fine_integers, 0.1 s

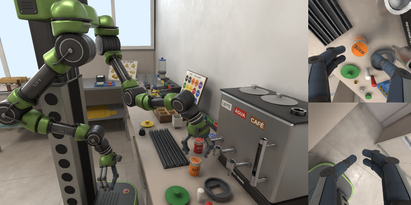R 175 -305 740, 14 -61 -78, -50 -72 48, 12, tips 0 -15 146, 12 14 147, -12 14 147. L 554 -260 895, 0 0 -100, 92 -39 0, 61, tips 0 40 145, 12 -39 146, -12 -39 146. Base. Camera 383 -919 1358, -2 94 -34, 100 2 0
17468,-30477,74007,24378,-5994,3908,1217,0,-1516,14551,1152,1416,14671,-1152,1406,14680,55394,-26003,89521,26169,17373,-1,6114,0,3969,14543,1151,-3853,14646,-1152,-3857,14647,0,0,0

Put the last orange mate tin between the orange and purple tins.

17477,-30474,73997,24368,-5993,3915,1190,0,-1472,14502,1151,1349,14656,-1152,1401,14685,55364,-26010,88931,26172,17370,2,6149,0,4073,14542,1152,-3847,14651,-1151,-3893,14650,-21,11,1
